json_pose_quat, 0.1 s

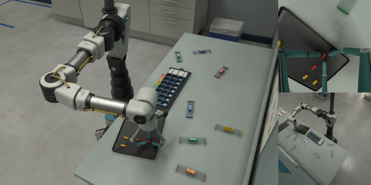R 375 -533 840, 0 0 -100, 22 -98 0, 27, tips 0 -20 167, 18 10 168, -17 10 168. Base. Camera 588 -1121 1744, -28 68 -68, 95 32 -7
{"arm": {"position": [0.375, -0.533, 0.840], "rotation": [0.001, 0.994, 0.108, 0.001], "gripper": 0.027, "thumb": [0.000, -0.020, 0.167], "index": [0.018, 0.010, 0.168], "middle": [-0.017, 0.010, 0.168]}, "base": [0.000, 0.000, 0.000]}

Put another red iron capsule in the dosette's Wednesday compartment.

{"arm": {"position": [0.375, -0.533, 0.830], "rotation": [0.001, 0.994, 0.107, 0.002], "index": [0.017, 0.010, 0.168], "middle": [-0.017, 0.010, 0.167]}}
